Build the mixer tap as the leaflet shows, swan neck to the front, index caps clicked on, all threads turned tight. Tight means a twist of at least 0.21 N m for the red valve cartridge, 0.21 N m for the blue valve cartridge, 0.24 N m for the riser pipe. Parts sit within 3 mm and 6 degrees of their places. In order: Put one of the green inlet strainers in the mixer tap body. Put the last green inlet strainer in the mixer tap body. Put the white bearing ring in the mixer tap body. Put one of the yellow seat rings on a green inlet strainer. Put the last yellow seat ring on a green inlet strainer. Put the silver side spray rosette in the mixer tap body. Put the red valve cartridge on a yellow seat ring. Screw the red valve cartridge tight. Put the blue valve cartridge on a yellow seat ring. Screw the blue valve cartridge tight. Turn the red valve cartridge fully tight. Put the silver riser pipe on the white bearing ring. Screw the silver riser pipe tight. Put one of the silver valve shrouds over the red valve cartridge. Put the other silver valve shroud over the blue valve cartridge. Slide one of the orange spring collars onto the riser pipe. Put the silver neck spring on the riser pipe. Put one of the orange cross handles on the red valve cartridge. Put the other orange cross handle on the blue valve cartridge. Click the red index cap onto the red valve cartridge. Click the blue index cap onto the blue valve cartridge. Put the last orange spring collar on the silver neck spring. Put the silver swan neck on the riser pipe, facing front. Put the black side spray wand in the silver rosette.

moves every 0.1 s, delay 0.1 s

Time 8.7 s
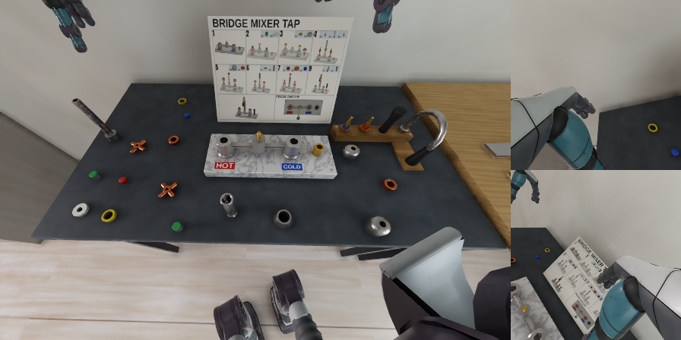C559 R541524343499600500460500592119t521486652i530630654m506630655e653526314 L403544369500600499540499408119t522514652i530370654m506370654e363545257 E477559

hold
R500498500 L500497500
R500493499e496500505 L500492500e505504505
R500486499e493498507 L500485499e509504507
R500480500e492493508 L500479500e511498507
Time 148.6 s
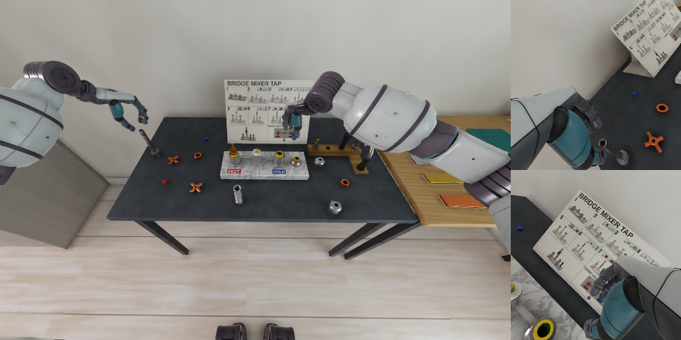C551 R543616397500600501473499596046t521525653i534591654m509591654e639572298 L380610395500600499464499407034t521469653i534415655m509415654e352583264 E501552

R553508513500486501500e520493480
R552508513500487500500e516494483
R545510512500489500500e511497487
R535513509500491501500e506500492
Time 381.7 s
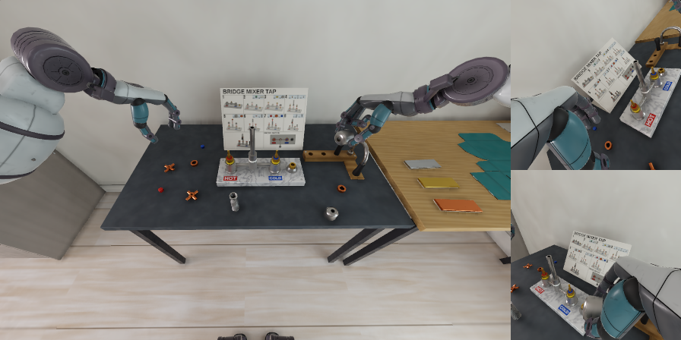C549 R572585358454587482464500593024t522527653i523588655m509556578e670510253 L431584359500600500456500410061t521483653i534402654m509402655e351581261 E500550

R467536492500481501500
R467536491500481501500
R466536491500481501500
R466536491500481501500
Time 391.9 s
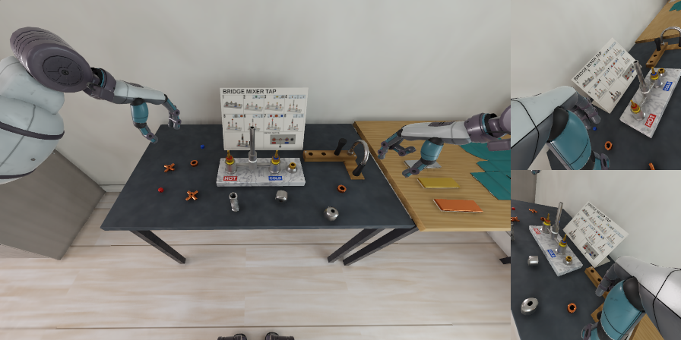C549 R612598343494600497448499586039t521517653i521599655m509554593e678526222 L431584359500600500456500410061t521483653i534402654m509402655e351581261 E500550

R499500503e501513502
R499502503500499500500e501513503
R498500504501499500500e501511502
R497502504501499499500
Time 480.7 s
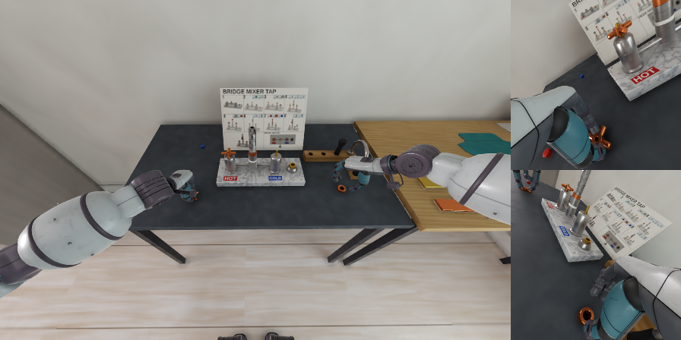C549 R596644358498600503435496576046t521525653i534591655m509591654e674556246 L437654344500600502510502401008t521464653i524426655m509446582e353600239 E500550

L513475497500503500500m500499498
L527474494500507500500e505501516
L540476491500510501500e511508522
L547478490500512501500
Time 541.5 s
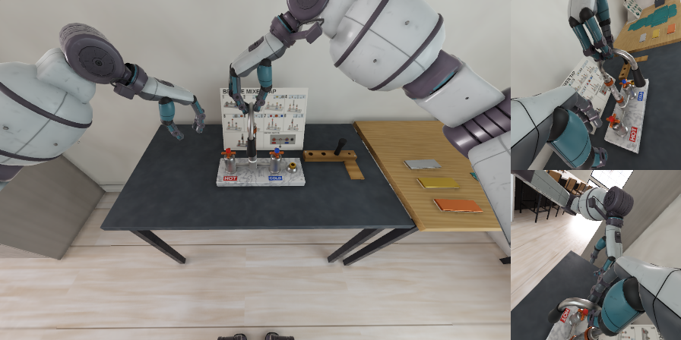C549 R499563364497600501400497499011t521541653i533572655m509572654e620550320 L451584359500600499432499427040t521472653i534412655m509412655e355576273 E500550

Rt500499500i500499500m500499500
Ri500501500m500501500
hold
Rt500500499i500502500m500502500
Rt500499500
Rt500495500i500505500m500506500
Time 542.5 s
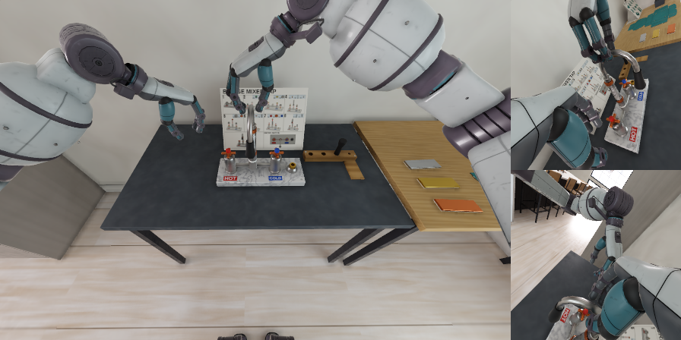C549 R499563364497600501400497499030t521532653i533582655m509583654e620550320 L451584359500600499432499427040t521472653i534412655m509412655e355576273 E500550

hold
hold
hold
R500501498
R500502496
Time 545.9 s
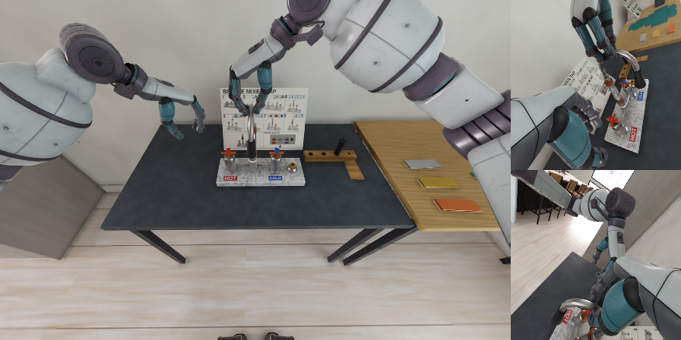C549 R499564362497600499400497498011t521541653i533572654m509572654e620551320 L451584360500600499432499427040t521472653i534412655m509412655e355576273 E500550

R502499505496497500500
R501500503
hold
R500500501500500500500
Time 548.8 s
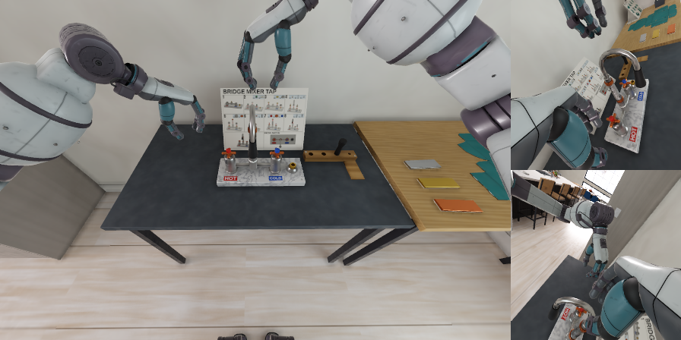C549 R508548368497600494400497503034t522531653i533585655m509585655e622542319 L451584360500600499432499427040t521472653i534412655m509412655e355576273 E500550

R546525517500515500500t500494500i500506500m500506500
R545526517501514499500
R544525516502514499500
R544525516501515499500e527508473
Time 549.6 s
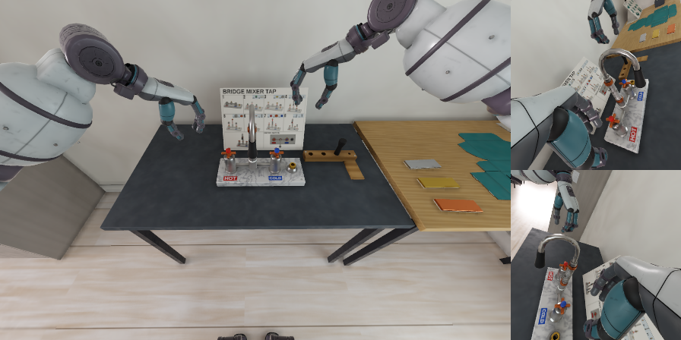C549 R548570384496600497412498547046t521525653i534591655m509591655e646550298 L451583359500600499432499427040t521472653i534412655m509412655e355576273 E500550

R544525516501515499500e517506477
R544525516501514499500e515504479
R544525516501514498500
R544525517501515498500
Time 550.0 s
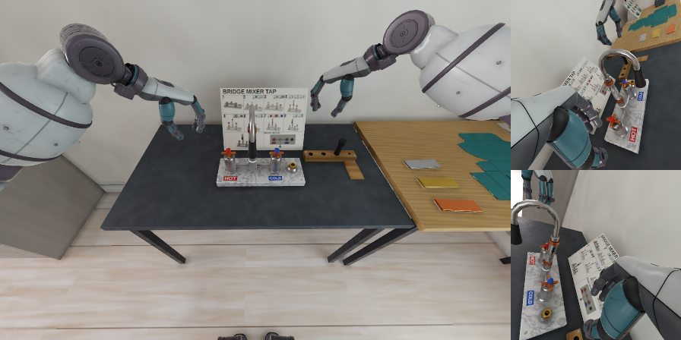C549 R564580391496600499422498563046t521525653i534591655m509592655e654552289 L451584360500600499432499427040t521472653i534412655m509412655e355576273 E500550

R544526517501515499500
R544525517501514499500
R544526516501514499500
R543527516501514498500e506502490
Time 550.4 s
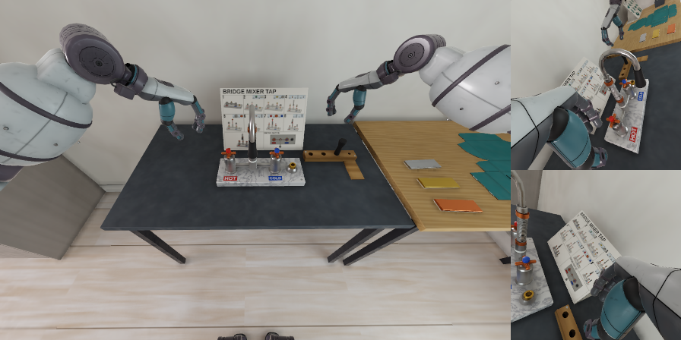C549 R585591399498600500439499579046t521525653i534591655m509592655e658555283 L451584360500600499432499427040t521472653i534412655m509412655e355576273 E500550

R540530515501514498500e505502491
R532535513501511499500
R523542509501508499500
R513541504
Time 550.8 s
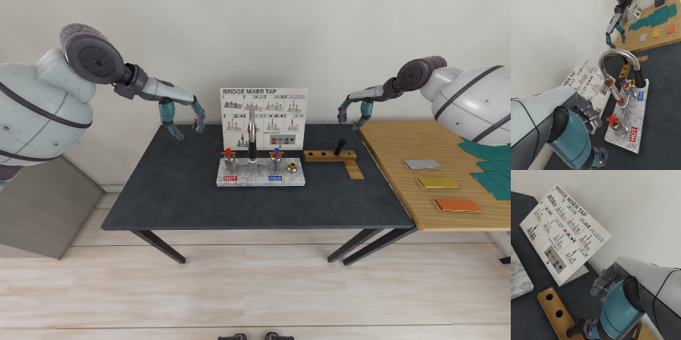C549 R601605406499600500455499589046t521525653i533591655m509592655e660557279 L451584360500600499432499427040t521472653i534412655m509412655e355576273 E500550

R505534502
R500523500
R499515499
R499506500500501500500
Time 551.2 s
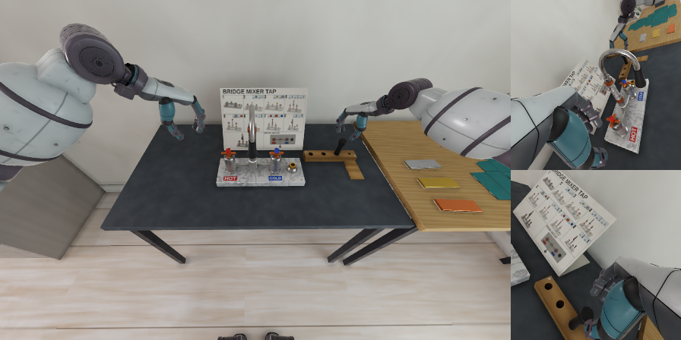C549 R603618406499600501456499590046t521525653i534591655m509592655e659562278 L451584360500600499432499427040t521472653i534412655m509412655e355576273 E500550

hold
hold
hold
R501503500
R502508500
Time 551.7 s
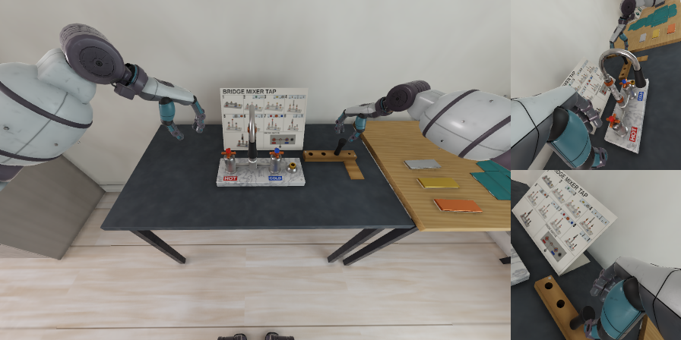C549 R603619406499600501457499590046t521525653i534591655m509592655e659562278 L451584360500600499432499427040t521472653i534412655m509412655e355576273 E500550

R501515499e500501500
R500521500
R500527500
R500531500
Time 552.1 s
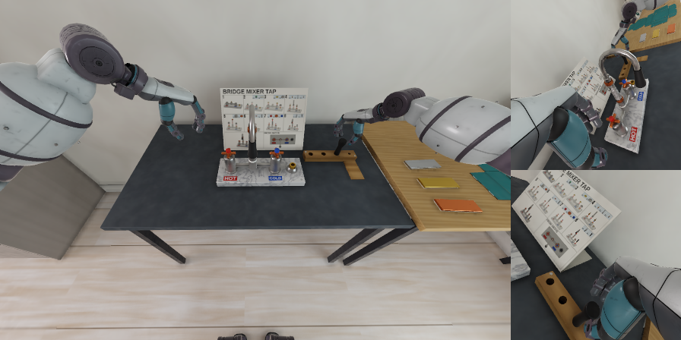C549 R603626407499600501457499590046t521525653i533591655m509592655e659563278 L451584360500600499432499427040t521472653i534412655m509412655e355576273 E500550

R500527500
R500521500
R500514500
R500509499
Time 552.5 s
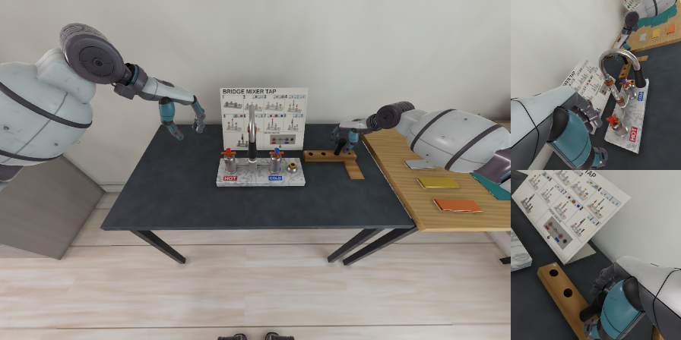C549 R603637407499600501457499590046t521525653i534591655m509592655e658567278 L451584360500600499432499427040t521472653i534412655m509412655e355576273 E500550

R500504499
R500501500
hold
R500500500t500504500i500496500m500496500
Rt500506500i500495500m500494500
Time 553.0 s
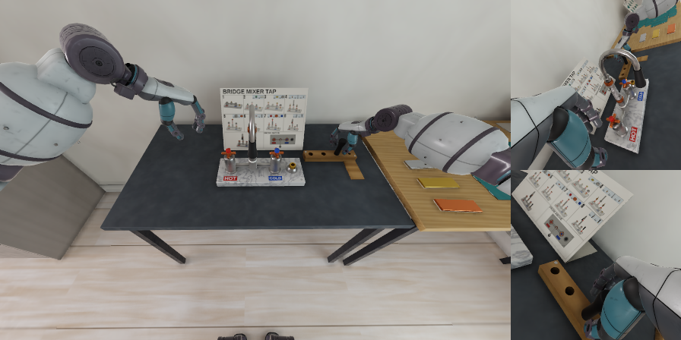C549 R603639406499600501457499590046t521525653i534591655m509591655e657569278 L451584360500600499432499427040t521472653i534412655m509412655e355576273 E500550

Ri500495500
Rt500504500i500495500m500494500
Rt500503500i500495500m500494500
Rt500503500i500495500m500494500
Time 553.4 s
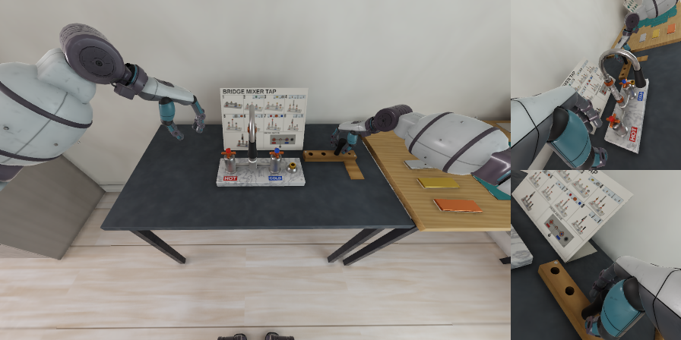C549 R603639406499600501457499590035t522531653i533586655m509585655e658568278 L451584360500600499432499427040t521472653i534412655m509412655e355576273 E500550

Rt500503500i500495500m500494500
Rt500504500i500495500m500494500
Ri500495500m500494500
Rt500504500i500494500m500494500
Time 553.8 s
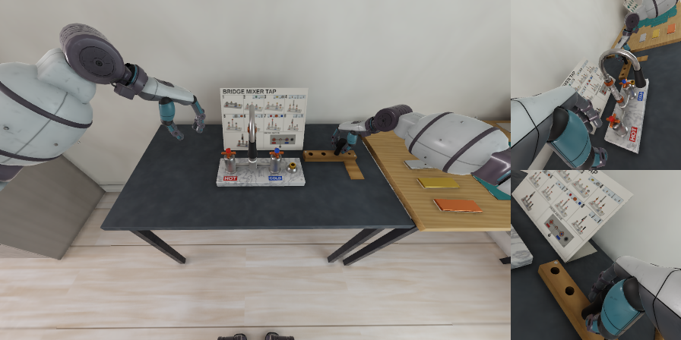C549 R603639406499600501457499590023t522534653i534579655m509577655e658568278 L451584360500600499432499427040t521472653i534412655m509412655e355576273 E500550

Rt500504500i500494500m500494500
Rt499504500i500494500m500494499
Rt499499500i500494500m500499499
Rt500504499i500498499m500497498
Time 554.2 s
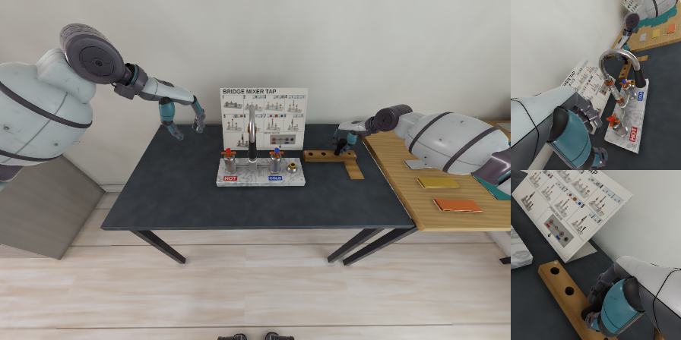C549 R603638406499600501457499590016t522536654i534572655m509572655e658568278 L451584360500600499432499427040t521472653i534412655m509412655e355576273 E500550

Rt501510497i499497498m499495497
Rt501515496i499497497m499494497
Rt501511497i499497498m499495498
Ri499496499
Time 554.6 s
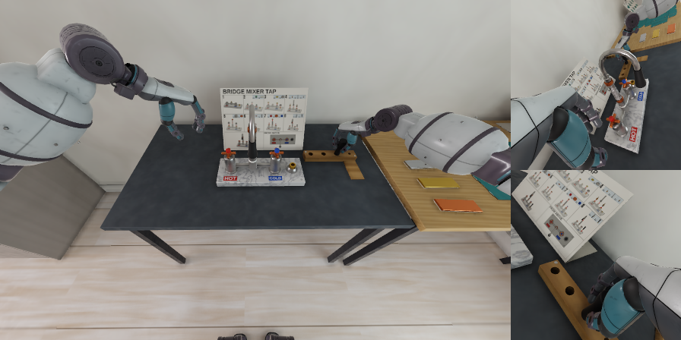C549 R603639406499600501457499590014t522538653i534572654m509571654e658569278 L451584360500600499432499427040t521472653i534412655m509412655e355576273 E500550

Rm500494498
Ri499495499
hold
R500497500
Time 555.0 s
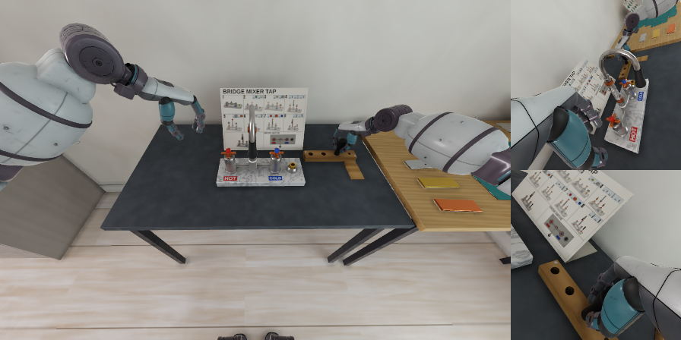C549 R603639406499600501457499590014t522538653i534572655m509571655e658569278 L451584360500600499432499427040t521472653i534412655m509412655e355576273 E500550

R500493500
R500486500
R500479500
R495474498t500510498e503488501
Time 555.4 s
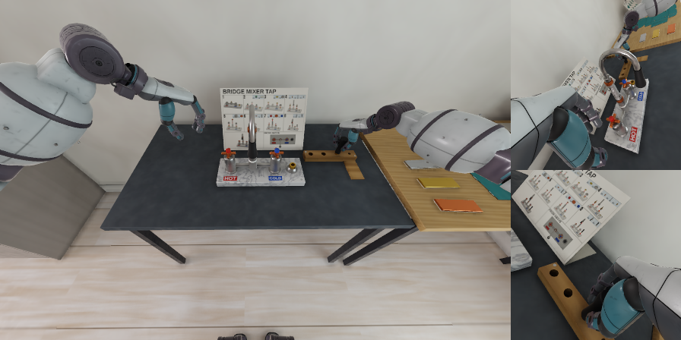C549 R603635406499600501457499590014t522538653i534572655m509571655e658568278 L451584359500600499432499427040t521472653i534412655m509412655e355576273 E500550

R487474494t500512497i499494498
R474478489t500513497m500493497
R461485484t500514496i499493498
R453489481
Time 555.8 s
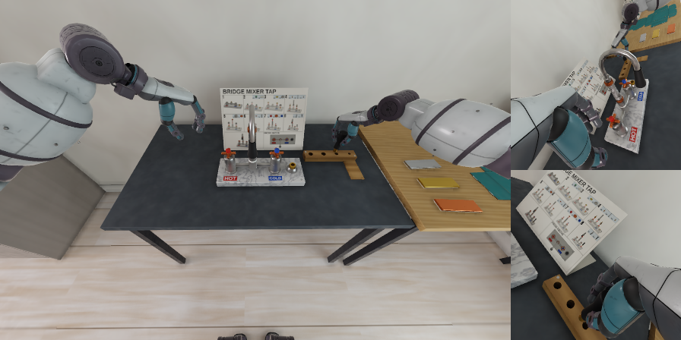C549 R596625403499600501457499590013t522538653i534572655m509571655e659564277 L451584360500600499432499427040t521472653i534412655m509412655e355576273 E500550

R451490480
R451491480e496499507
R450491480e495499509
R450490479e493501511
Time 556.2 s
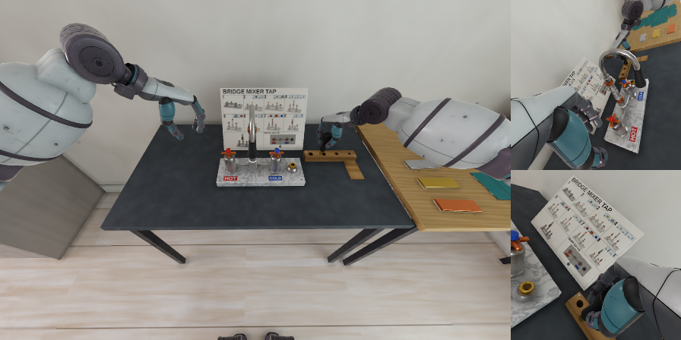C549 R575621394500600501457499590013t522538653i534572655m509571655e658564279 L451584360500600499432499427040t521472653i534412655m509412655e355576273 E500550

R450491479e491504513
R451490480e489504515
R452491480e487505517
R460497483e488506515
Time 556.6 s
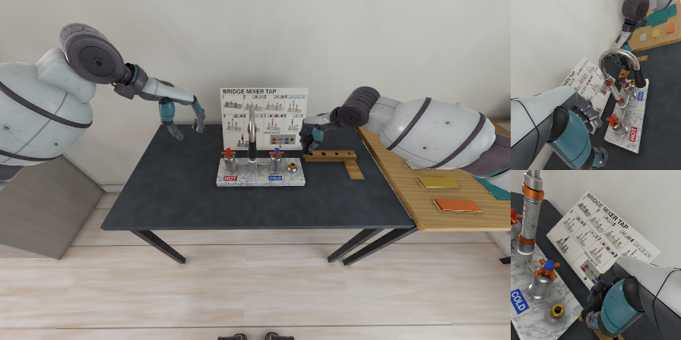C549 R554617384500600501457499590013t522538653i534572655m509571655e655565284 L451584360500600499432499427040t521472653i534412655m509412655e355576273 E500550

R472510488
R485516494
R495515497
R500510499
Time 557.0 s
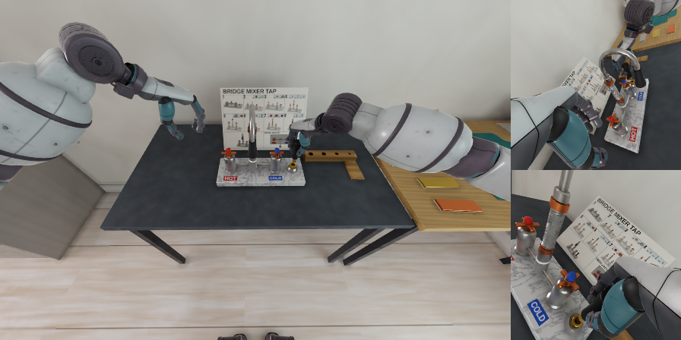C549 R544620380500600501457499590013t522538653i534572655m509571655e650568289 L451583359500600499432499427040t521472653i534412655m509412655e355576273 E500550

hold
hold
hold
hold
R500502501
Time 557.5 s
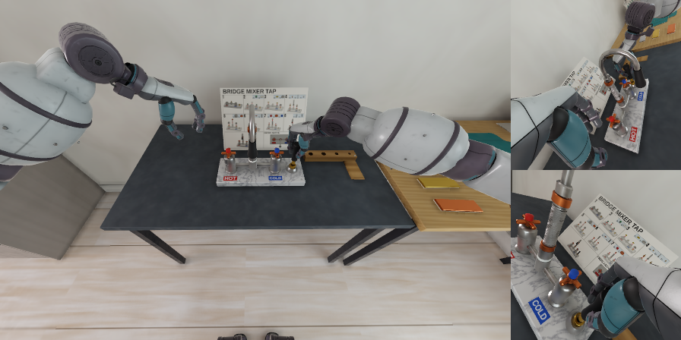C549 R544622380499600501457499590013t522538653i534572655m509571655e650569288 L451583359500600499432499427040t521472653i534412655m509412655e355576273 E500550

R500504501
R500506500
R500506500
R500506500
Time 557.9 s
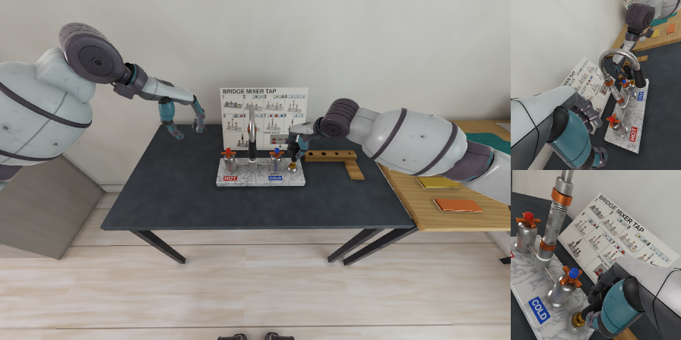C549 R544623380499600501457499590013t522538653i534572655m509571655e650570288 L451583359500600499432499427040t521472653i534412655m509412655e355576273 E500550

R500505500
hold
hold
hold
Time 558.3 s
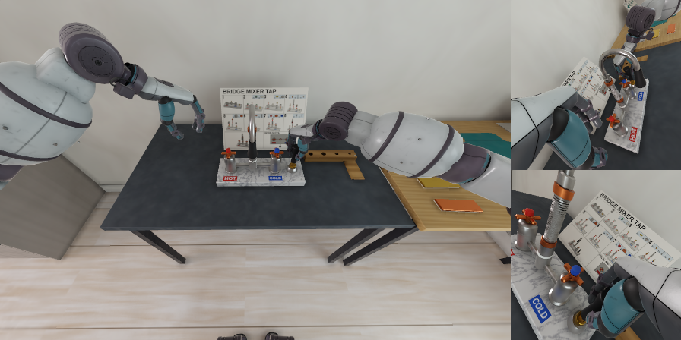C549 R544626380499600501457499590013t522538653i534572655m509571655e650571288 L451583359500600499432499427040t521472653i534412655m509412655e355576273 E500550

hold
R500503500
R500506500
R500508499
R499508500
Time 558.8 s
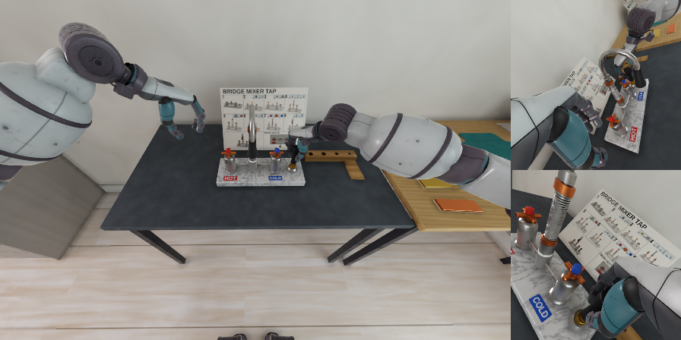C549 R544627380499600501457499590013t522538653i534572655m509571655e650571288 L451583359500600499432499427040t521472653i534412655m509412655e355576273 E500550

R499508500
R500506500t500510497i499495498m499495498
R500504500t500504499i500498499m500498499
R500501500t500499500i500501500m500501500
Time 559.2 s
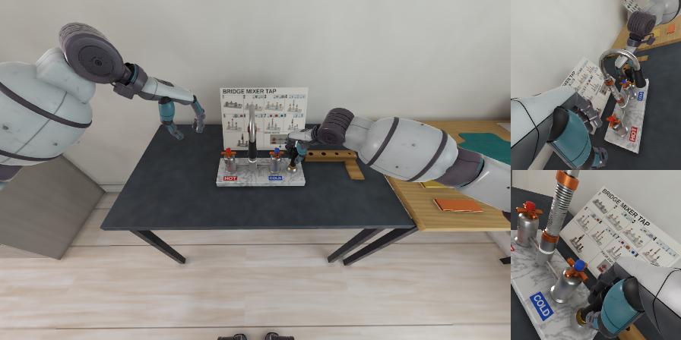C549 R544630380499600501457499590014t522538653i534572655m509572655e649573288 L451583359500600499432499427040t521472653i534412655m509412655e355576273 E500550

hold
Rt500499500i500501500m500501500
Ri500501500m500501500
Rt500497500i500503500m500503500
Rt500493500i500509500m500509500
Rt500490500i500512500m500514499
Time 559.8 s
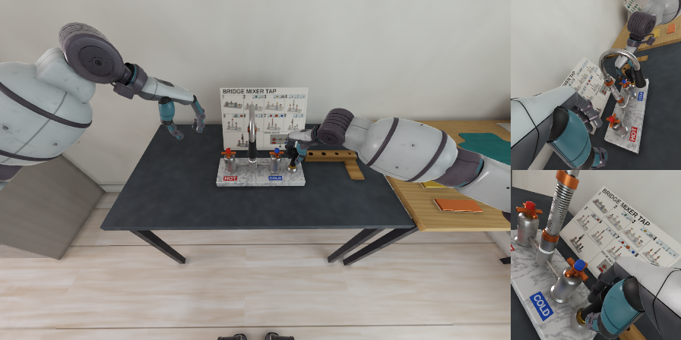C549 R544630380499600501457499590019t522535653i534574655m509574655e649573288 L451583359500600499432499427040t521472653i534412655m509412655e355576273 E500550

Rt500489500i500513500m500514500
Rt499493500i500509500
Rt499497500
Rt500501500
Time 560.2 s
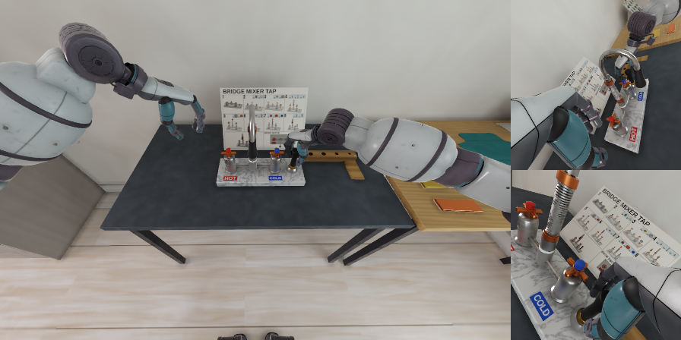C549 R544630380499600501457499590044t522524653i534588655m509589655e649573288 L451583359500600499432499427040t521472653i534412655m509412655e355576273 E500550

Rt500502500
Rt500502500
R500496500
R500491500
R500483500e502490502
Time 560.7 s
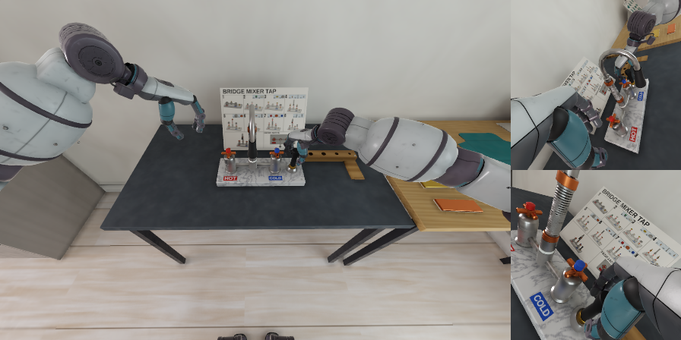C549 R544629380499600501457499590044t521525653i534590655m509590655e649573288 L451583359500600499432499427040t521472653i534412655m509412655e355576273 E500550

R500475500
R500464501
R500457499500499500500
R501452496500497500500
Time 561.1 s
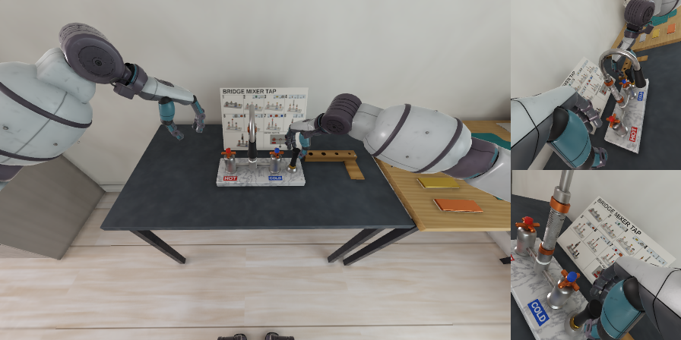C549 R544617380499600501457499590044t521525653i534590655m509590655e650569289 L451583359500600499432499427040t521472653i534412655m509412655e355576273 E500550

R503452491500495500500e507477499
R505454484499491500500e511476493
R507457477499486500500t500499500i499502500m500502500e513478488
R508462474499484500500t500495500i499505500m500505500e515480484
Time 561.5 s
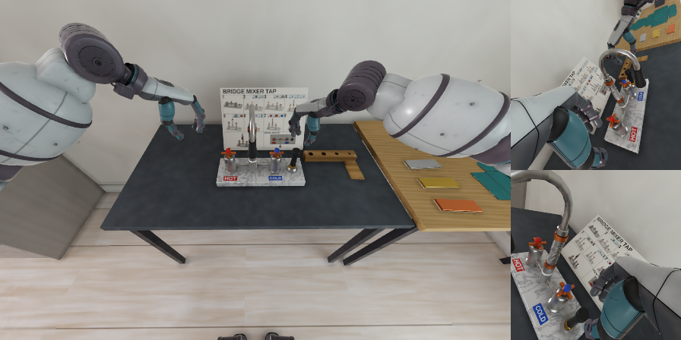C549 R545597375499600501448499585044t521525653i534590655m509590655e653560288 L451584359500600499432499427040t521472653i534412655m509412655e355576273 E500550

R508468473499484500500t500492500i500508500m500508500e513485484
R507474477499487500500e511489486
R505480482499490500500t500496500e509491489
R503487488499493500500i500501500
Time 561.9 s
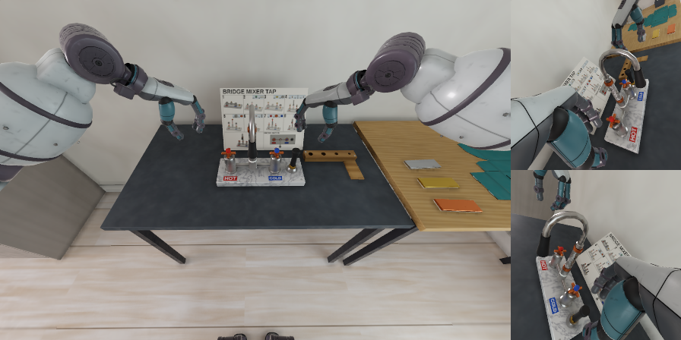C549 R549585364500600502431499573059t521518653i534598655m509598655e659553281 L451584359500600499432499427040t521472653i534412655m509412655e355576273 E500550

R502491493499495500500
hold
hold
R500500500
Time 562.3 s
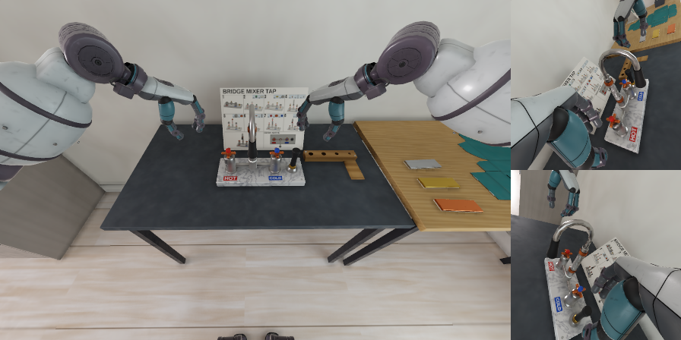C549 R550581361500600501427499569060t521518653i534598655m509598655e661551279 L451583359500600499432499427040t521472653i534412655m509412655e355576273 E500550

R500500500
hold
hold
hold
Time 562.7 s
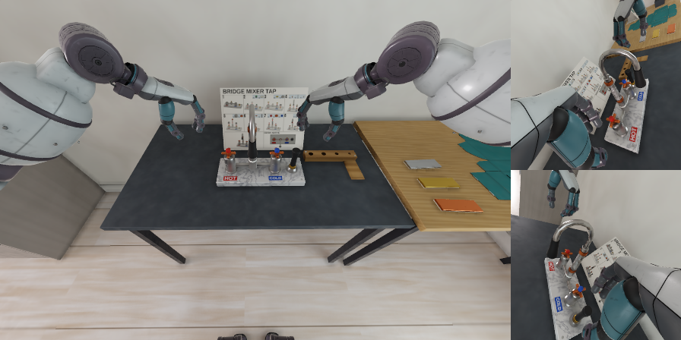C549 R550581361500600501427499569060t521518653i534598655m509598655e661551279 L451583359500600499432499427040t521472653i534412655m509412655e355576273 E500550

hold
hold
hold
